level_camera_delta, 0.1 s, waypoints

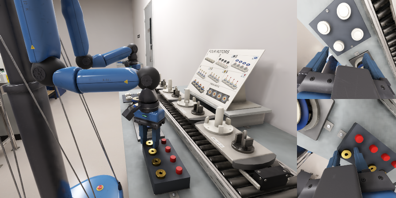R -5 314 480, 0 100 0, 83 0 -55, 40. L -110 232 1115, 0 100 0, 84 0 -55, 94. Base. Camera 322, -1 31 95, 100 3 0

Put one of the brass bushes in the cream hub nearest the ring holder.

R500501500500500500500 L500500500499500500500 B501500500
